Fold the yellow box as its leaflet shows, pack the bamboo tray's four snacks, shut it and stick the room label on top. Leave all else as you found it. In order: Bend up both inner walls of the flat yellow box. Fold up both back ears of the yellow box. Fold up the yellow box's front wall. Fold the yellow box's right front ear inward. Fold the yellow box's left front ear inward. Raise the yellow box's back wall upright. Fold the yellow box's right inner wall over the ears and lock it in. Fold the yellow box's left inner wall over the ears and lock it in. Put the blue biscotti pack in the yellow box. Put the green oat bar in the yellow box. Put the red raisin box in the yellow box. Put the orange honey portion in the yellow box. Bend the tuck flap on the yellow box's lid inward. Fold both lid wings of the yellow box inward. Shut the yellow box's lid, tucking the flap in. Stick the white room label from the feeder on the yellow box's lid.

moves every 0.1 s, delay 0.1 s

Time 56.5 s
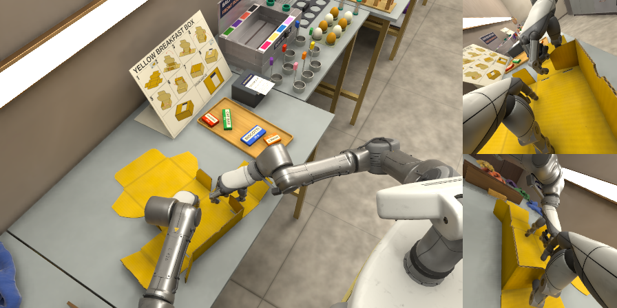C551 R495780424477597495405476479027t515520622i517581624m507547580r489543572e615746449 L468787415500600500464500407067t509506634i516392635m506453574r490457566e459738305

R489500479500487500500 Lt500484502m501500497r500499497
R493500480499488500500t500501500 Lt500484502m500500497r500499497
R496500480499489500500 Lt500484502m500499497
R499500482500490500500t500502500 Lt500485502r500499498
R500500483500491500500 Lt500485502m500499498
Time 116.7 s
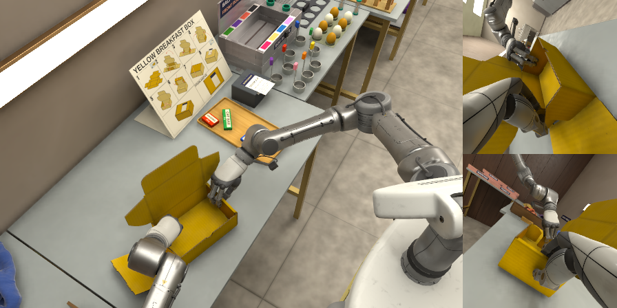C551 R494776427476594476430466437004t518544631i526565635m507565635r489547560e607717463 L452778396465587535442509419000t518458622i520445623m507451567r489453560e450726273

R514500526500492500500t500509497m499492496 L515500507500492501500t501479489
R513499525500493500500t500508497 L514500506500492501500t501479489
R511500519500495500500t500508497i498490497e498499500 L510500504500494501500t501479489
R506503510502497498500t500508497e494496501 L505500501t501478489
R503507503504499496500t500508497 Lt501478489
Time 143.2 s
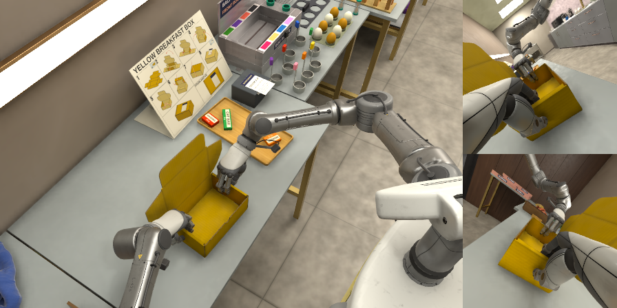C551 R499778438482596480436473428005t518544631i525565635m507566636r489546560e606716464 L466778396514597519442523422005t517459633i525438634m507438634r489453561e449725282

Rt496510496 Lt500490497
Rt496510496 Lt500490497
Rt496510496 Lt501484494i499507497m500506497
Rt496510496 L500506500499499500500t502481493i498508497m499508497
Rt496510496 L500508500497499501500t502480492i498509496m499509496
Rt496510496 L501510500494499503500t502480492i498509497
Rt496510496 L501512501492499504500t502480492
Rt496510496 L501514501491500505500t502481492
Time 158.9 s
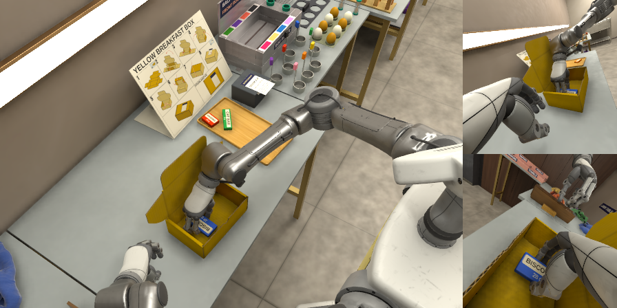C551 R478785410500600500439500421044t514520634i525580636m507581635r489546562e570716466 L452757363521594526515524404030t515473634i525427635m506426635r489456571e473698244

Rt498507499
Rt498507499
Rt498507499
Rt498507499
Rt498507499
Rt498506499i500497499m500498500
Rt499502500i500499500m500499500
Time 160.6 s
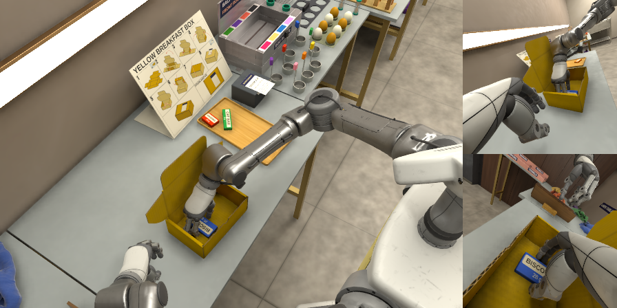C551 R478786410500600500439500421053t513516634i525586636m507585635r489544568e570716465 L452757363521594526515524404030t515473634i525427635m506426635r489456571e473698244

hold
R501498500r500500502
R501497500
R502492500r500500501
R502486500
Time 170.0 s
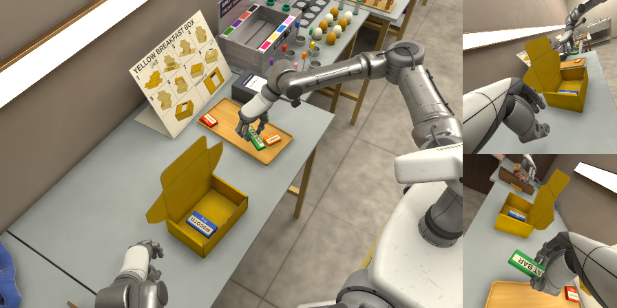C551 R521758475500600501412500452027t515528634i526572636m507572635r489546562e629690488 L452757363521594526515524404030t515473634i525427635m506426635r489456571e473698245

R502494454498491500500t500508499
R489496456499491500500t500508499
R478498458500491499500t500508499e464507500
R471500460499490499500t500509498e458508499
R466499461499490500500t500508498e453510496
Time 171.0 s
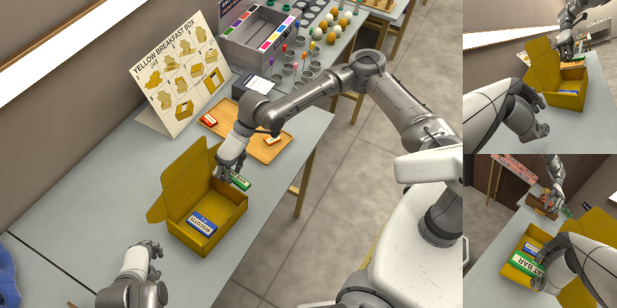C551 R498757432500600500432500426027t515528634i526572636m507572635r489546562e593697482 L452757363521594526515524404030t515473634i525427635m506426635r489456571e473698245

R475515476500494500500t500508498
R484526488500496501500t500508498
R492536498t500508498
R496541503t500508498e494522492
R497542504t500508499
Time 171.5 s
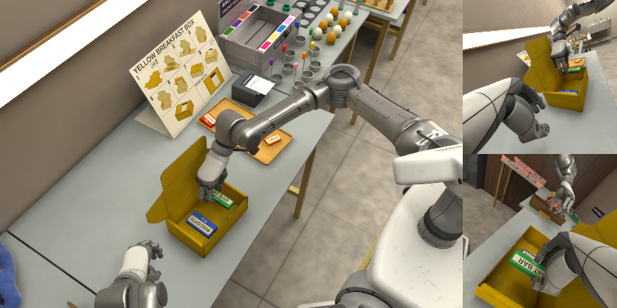C551 R488769424501600500439500421027t515528634i526572636m507572635r489546562e582706476 L452757363521594526515524404030t515473634i525427635m506426635r489456571e473698245

R497537503t500508499
R499529502t500508499
R501518501t500509498
R502510500t500509498
R502505500t500508498
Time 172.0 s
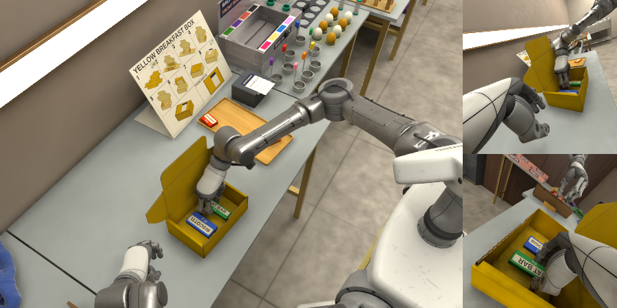C551 R487785425500600500439500421027t515528634i526572636m507572635r489546562e581714473 L452757363521594526515524404030t515473634i525427635m506426635r489456571e473698244

Rt500508498
Rt500508498
Rt500508498
Rt500508498
Rt500508498
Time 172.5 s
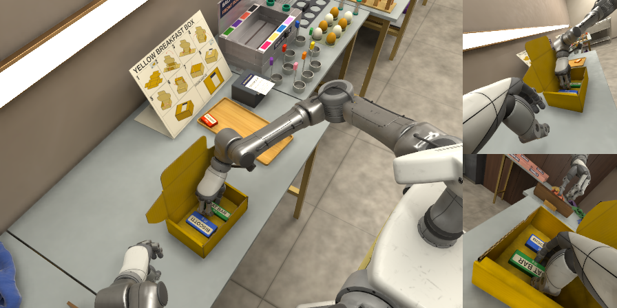C551 R487786425500600500439500421027t515528634i526572636m507572635r489546562e581715473 L452757363521594526515524404030t515473634i525427635m506426635r489456571e473698244

Rt500508498
R501499501t500508498
Rt500508498
Rt500508498
Rt500508499
Rt500508499
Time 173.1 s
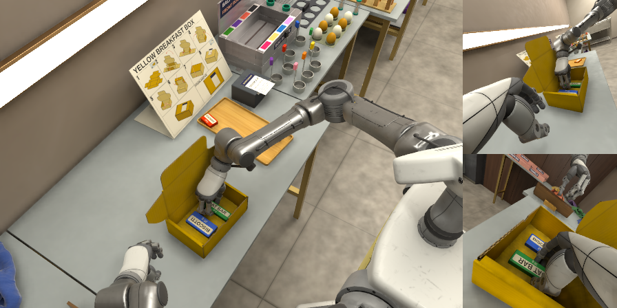C551 R487786426500600500439500421027t515528634i526572636m507572635r489546562e581715473 L452757363521594526515524404030t515473634i525427635m506426635r489456571e473698245

Rt500506499i500498499m499497499
Rt500502499i500499500m500499500
Rt500500499i500501500m500501500
Rt500499500
Ri500501500m500501500
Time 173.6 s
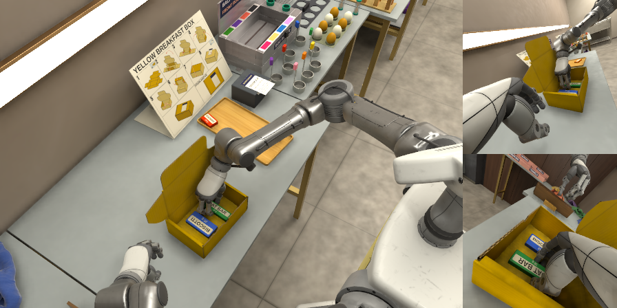C551 R487786426500600500439500421030t515527634i526573636m507573635r489546562e581715473 L452757363521594526515524404030t515473634i525427635m506426635r489456571e473698245

Rt500499500i500501500m500501500
Rt500497500i500503500m500503500
Rt499494500i500508500m500507500r500499503
Rt499494500m500507500r500499505
Rr500499506
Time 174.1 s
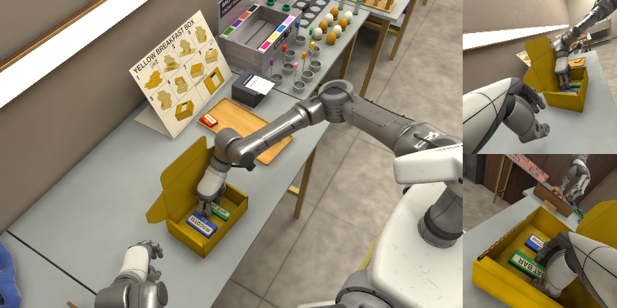C551 R487786425500600500439500421039t514523634i526578636m507578635r489545563e581715473 L452757363521594526515524404030t515473634i525427635m506426635r489456571e473698245

Rr500499506
hold
Rr500499503
hold
hold
R501498500
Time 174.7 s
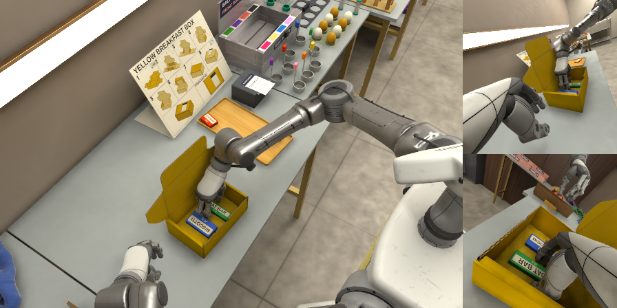C551 R487786426500600500439500421045t514520634i526581636m507581635r489543571e581715473 L452757363521594526515524404030t515473634i525427635m506426635r489456571e473698245

R501497500
R501492500
R502486500
R502475500
R502466500500501500500
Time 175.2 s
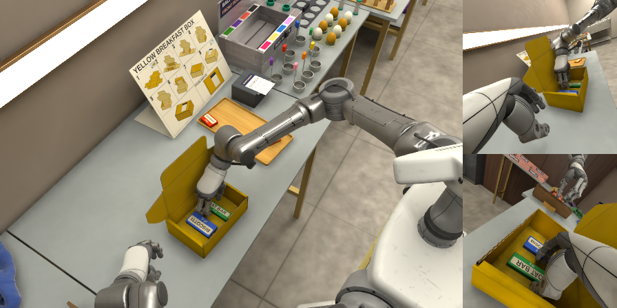C551 R487780425500600500439500421045t514520634i526581636m507581635r489543571e582712474 L452757363521594526515524404030t515473634i525427635m506426635r489456571e473698245

R504457498500508499500e504475509
R507453496500514498500
R513456500500517498500
R518464507500518498500
R527477521500519499500
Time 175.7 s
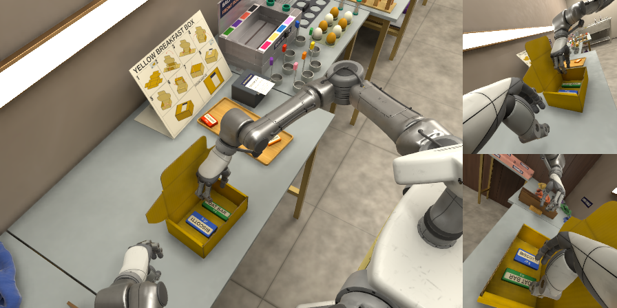C551 R491759426502600500422502437045t514520634i526581636m507581635r489543571e588699480 L452757363521594527515524404030t515473634i525427635m506426635r489456571e473698244

R535490532500519498500
R541498539499518498500
R541500541499518498500
R541500541500518498500
R540499540501518498500e548488506
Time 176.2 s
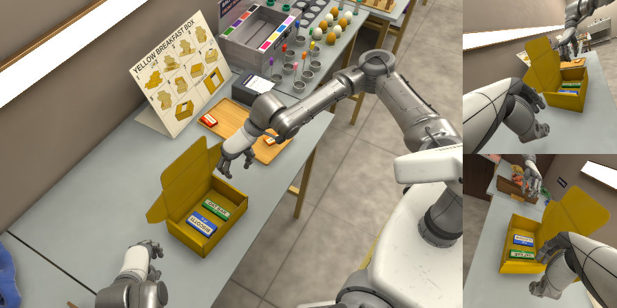C551 R510756445505600498406504467045t514520634i526581636m507581635r489543571e614697487 L452757363521594527515524404030t515473634i525427635m506426635r489456571e473698244

R536499540500518498500
R529500540500518498500
R517502541500518498500
R503502542501518498500
R488504542500518497500
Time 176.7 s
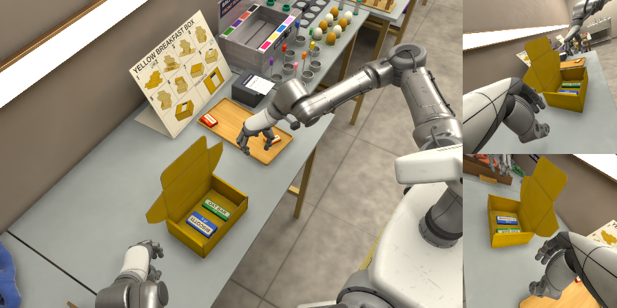C551 R522757466507600496400507499045t514520634i526581636m507581635r489543571e630693487 L452757363521594526515524404030t515473634i525427635m506426635r489456571e473698245

R476505542500518498500
R468505542501518498500
R465505542502519498500
R463504542501519499500e459510496
R463505542501518499500e456508494
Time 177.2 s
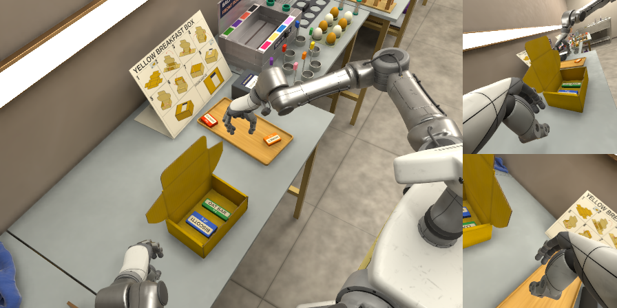C551 R506760489509599493406511531045t514520634i526581636m507581635r489543571e615697487 L452757363521594526515524404030t515473634i525427635m506426635r489456571e473698245

R464506542502518499500e453508492
R465507540502518499500
R469509537501518499500
R475514533501518499500
R484523528502519499500
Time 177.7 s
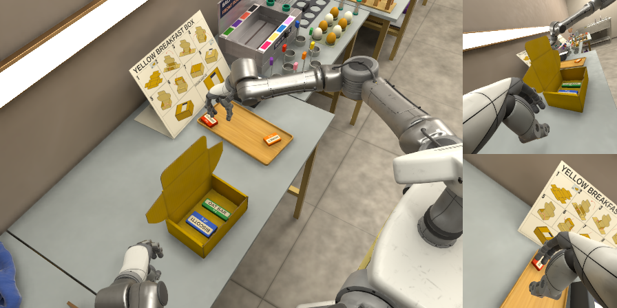C551 R489765509510599490421514560045t514520634i526581636m507581635r489543571e593702481 L452757363521594526515524404030t515473634i525427635m506426635r489456571e473698244

R492528521502517498500
R498520511502511499500
R500508503
hold
hold
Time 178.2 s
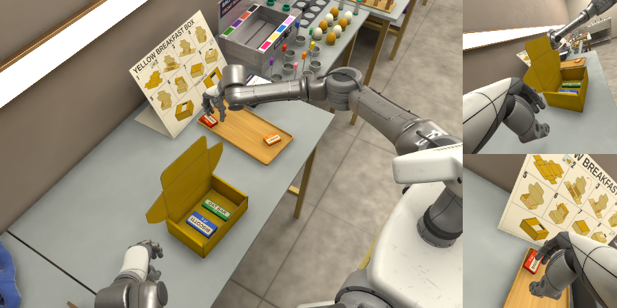C551 R487773515509599490432514572045t514520634i526581636m507581635r489543571e586707477 L452757363521594526515524404030t515473634i525427635m506426635r489456571e473698244

hold
hold
R500499499
R500499499
hold
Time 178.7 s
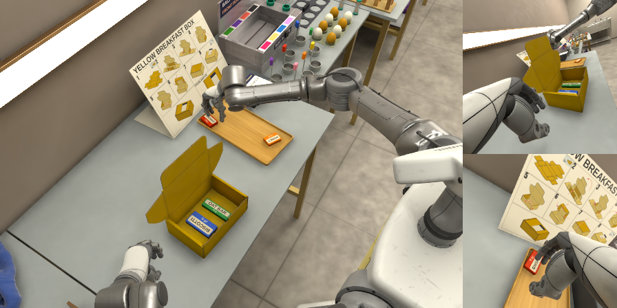C551 R487773515509599490432514572045t514520634i526581636m507581635r489543571e585707477 L452757363521594526515524404030t515473634i525427635m506426635r489456571e473698244

R501500499
hold
hold
R499502503501500501500t500497500i499503500m500503500
R496504505502501503500t499494500i499507500m500507500
R495506506503501504500t498491500i500510500m500510500
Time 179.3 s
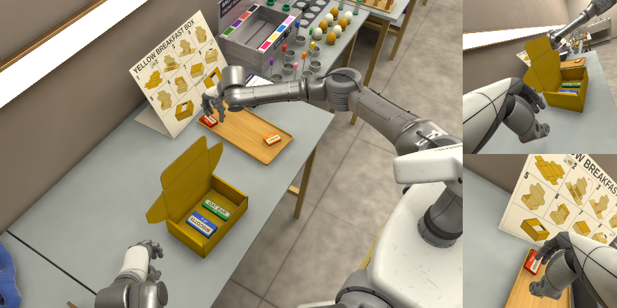C551 R486774515509599491432513572048t513519634i526583636m507583635r489543571e585708476 L452757363521594526515524404030t515473634i525427635m506426635r489456571e473698244

R495506507504501504500t498491500i500509500m500509500
R495507507504500503500
R494507507504500503500
R494506507504501504500
R496507507504501504500
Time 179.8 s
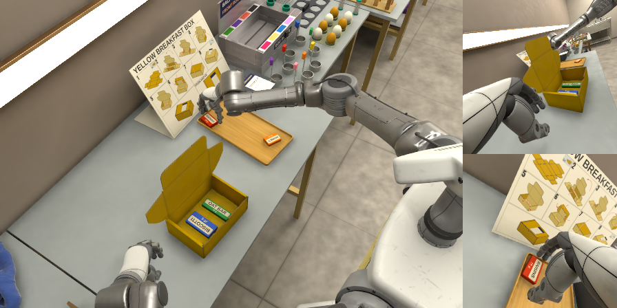C551 R482778519503600497432504574068t512509634i525593636m507593635r489543571e582712474 L452757363521594526515524404030t515473634i525427635m506426635r489456571e473698244

R497510505
R498512503
R499510501
R501506499e494501496
R506502497
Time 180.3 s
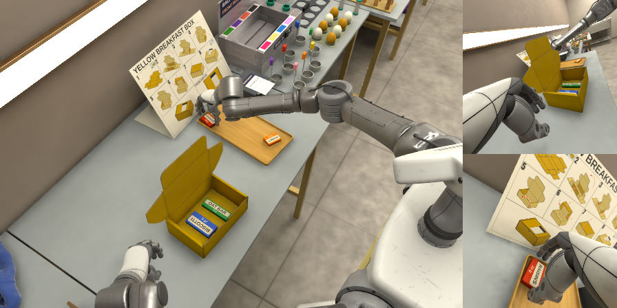C551 R480783522500600500433500574068t512509634i525593636m507593635r489543571e580715472 L452757363521594526515524404030t515473634i525427635m506426635r489456571e473698244

R511499495
R513500493
R513500494
R508500495m499499500
hold
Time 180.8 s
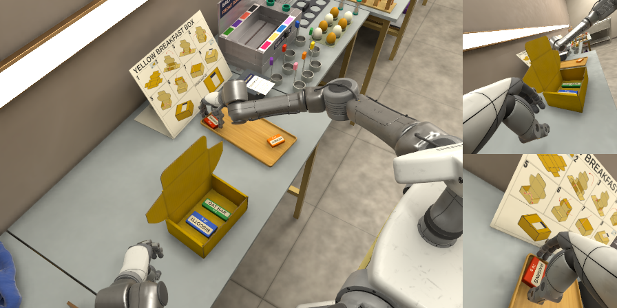C551 R485784519500600500433500574069t512509634i525593636m507594635r489543571e587715475 L452757363521594526515524404030t515473634i525427635m506426635r489456571e473698244

hold
hold
R501498500
R501497500
R502497499
R504498498
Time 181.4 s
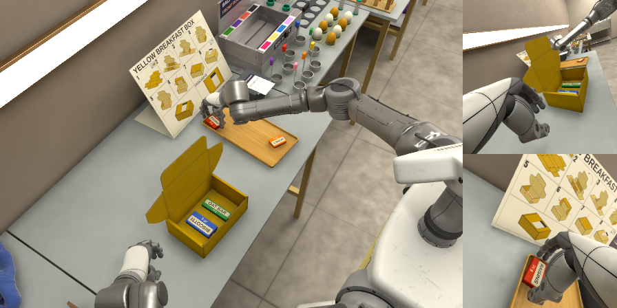C551 R485783519500600500433500574069t512508634i525593636m506594635r489543571e587714475 L452757363521594526515524404030t515473634i525427635m506426635r489456571e473698244

R507500496
R509500495
R511501495m501500500
R510502496
R506502497
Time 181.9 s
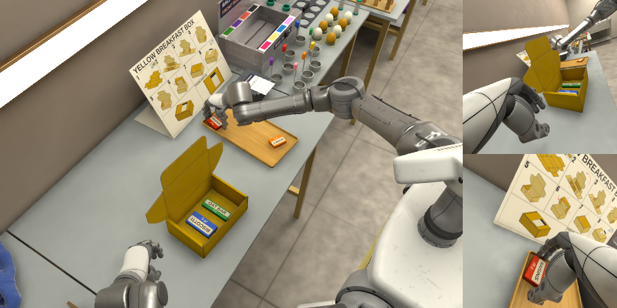C551 R488784517500600500433500574069t512508634i525593636m507593635r489543571e591715477 L452757363521594526515524404030t515473634i525427635m506426635r489456571e473698244

hold
hold
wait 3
R502498500
hold
hold
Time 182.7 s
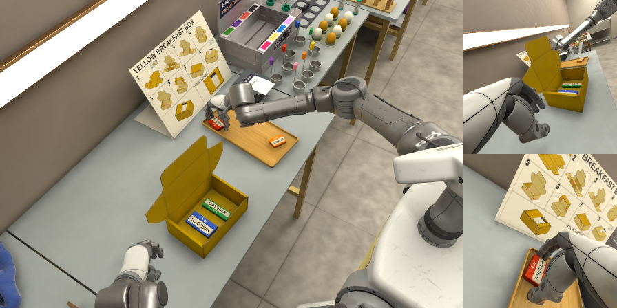C551 R489784517500600500433500574069t512508634i525593636m507593635r489543571e592715477 L452757363521594526515524404030t515473634i525427635m506426635r489456571e473698244

hold
R501502501t500503500i500497500m500496500
R500504502t501506500i500494500m500493500
R500504502t502509500i500491500m500490500
Rt502510500i500490500m500495500
Rt500499500i500495500m500495500
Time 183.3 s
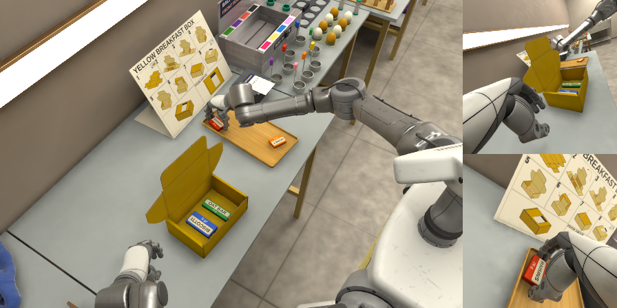C551 R489785518500600500433500574056t513514634i525587636m507586636r489543571e591716477 L452757363521594526515524404030t515473634i525427635m506426635r489456571e473698244

Rt500502500i500500499m500498500
Rt500507499i500498499m499497499r500500497
Rt501509499i500499499
Rt501509499i500497500m500497499r500500497
R501496499t500508499i500496500m500496499r500500497
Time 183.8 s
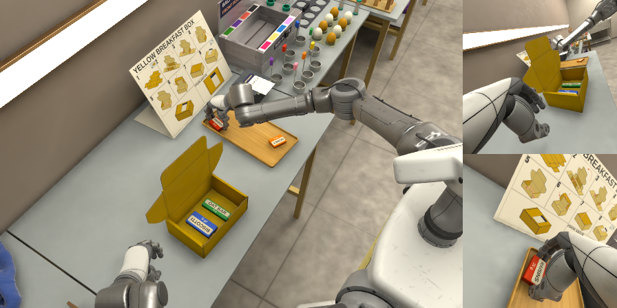C551 R489786517500600500433500574055t513515634i526586635m507586635r489543569e591716477 L452757363521594526515524404030t515473634i525427635m506426635r489456571e473698244

R502490499500499500500t500507499m500495499r500500497
R503474495500493500500t500507500r500500497
R505461491500487500500t500507500i499496500r500501497e515474512
R510458484500483500500e522471514
R516465477500482500500e526475513
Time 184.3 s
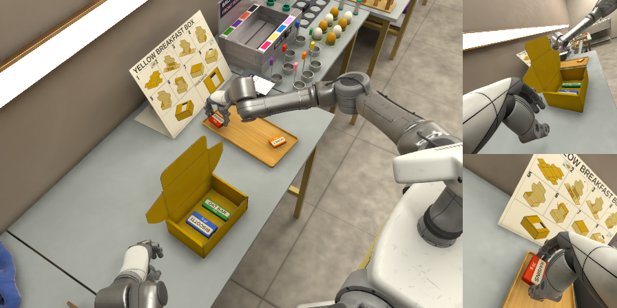C551 R490774515500600500424500565055t513514634i526585635m507585635r489544564e598707481 L452757363521594526515524404030t515473634i525427635m506426635r489456571e473698244

R523474468499482500500r500501498
R529482461499482500500
R534487456499482500500t500508500r500501499
R535488455499482500500t500508500
R535488455499482499500t500508499e534485504
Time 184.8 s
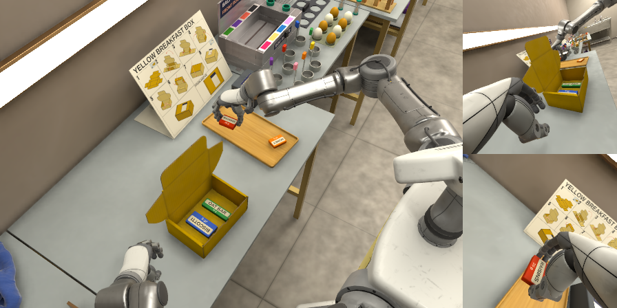C551 R503764497499600501408499538055t513514634i525585635m507585635r489545562e617700486 L452757363521594526515524404030t515473634i525427635m506426635r489456571e473698244

R534488455499482499500t500508499e530482503
R534489454499482499500e528481502
R533490454499482500500t500508499
R527490455499482500500t500508500
R519491455499482499500t500508500m500496500
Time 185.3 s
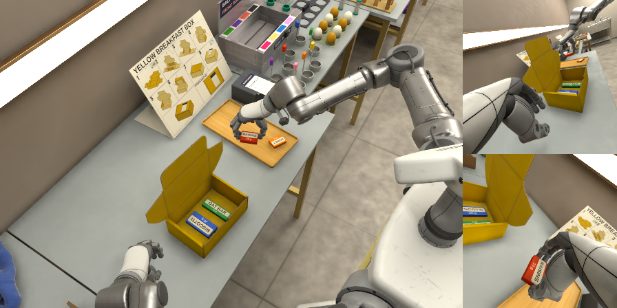C551 R519758474499600501400499508055t513514634i525585635m507585635r489545562e632692487 L452757363521594526515524404030t515473634i525427635m506426635r489456571e473698245

R506493456499482499500t500508500
R494496457499482499500t500508499
R482498458499482499500t500508499
R474499460499482500500t500508499m500496499
R469500460499482500500t500508499e452504498
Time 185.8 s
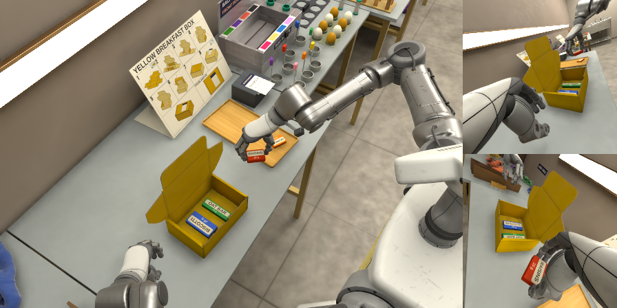C551 R518756452500600500403500476055t513514634i525586635m507585636r489545562e622692488 L452757363521594526515524404030t515473634i525427635m506426635r489456571e473698245

R467500460500483500500t500508499e450503496
R466499460500483500500t500508499e448502493
R467500460500483500500t500508499e448503490
R467499461499483501500t499508499e448499487
R467500460499483501500t499508500e448499484
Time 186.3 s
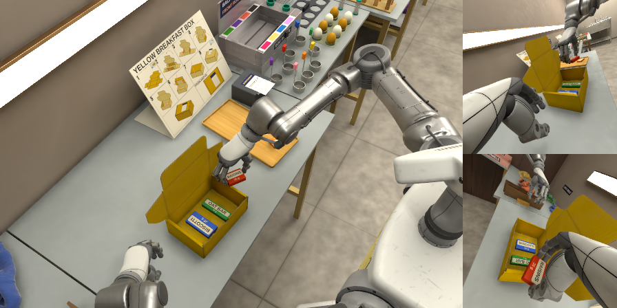C551 R500757431501600500415501447055t513514634i525585635m507585636r489545562e596692483 L452757363521594526515524404030t515473634i525427635m506426635r489456571e473698245

R467499461500483501500t499508500e449500481
R467501461500483501500t499508500e451505478
R470505466500484501500t499508499
R475512472500487500500t499508499
R482522484500492501500t499508499
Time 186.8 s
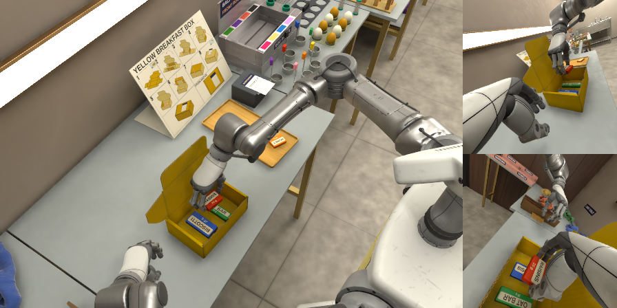C551 R483759412500600500435500424055t513514634i525585635m507585636r489545562e572694472 L452757363521594526515524404030t515473634i525427635m506426635r489456571e473698245

R489533495t499508499
R494540503500499501500t499508499
R496541505t499508499
R499533503t499508499e495519492
R501523501t499508499e498512495
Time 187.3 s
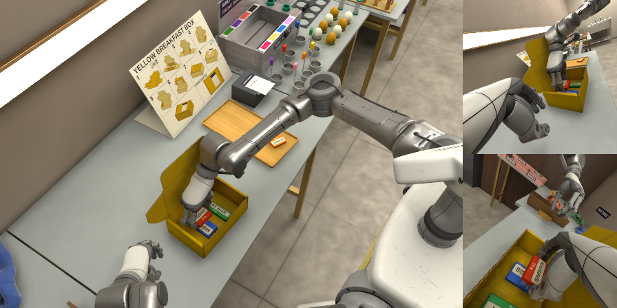C551 R477777410500600500439500421055t513514634i525585635m507585636r489545562e568706467 L452757363521594526515524404030t515473634i525427635m506426635r489456571e473698245

R501513500t499508499
R502509500t499508500
Rt499508500
Rt499508500
Rt499508499
